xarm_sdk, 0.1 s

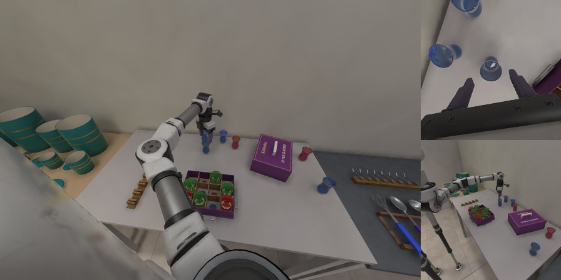R 770 364 121, 0 0 -100, -39 -92 0, 72. Base. Camera 244 41 633, 66 37 -65, 49 -87 0
arm.set_servo_cartesian([769.8, 364.0, 121.4, 179.9, 0.0, -23.1])
arm.set_gripper_position(553)
base.move(0.0, 0.0, 0.0)

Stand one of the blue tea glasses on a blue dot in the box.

arm.set_servo_cartesian([770.8, 365.7, 121.3, 180.2, -0.1, -23.2])
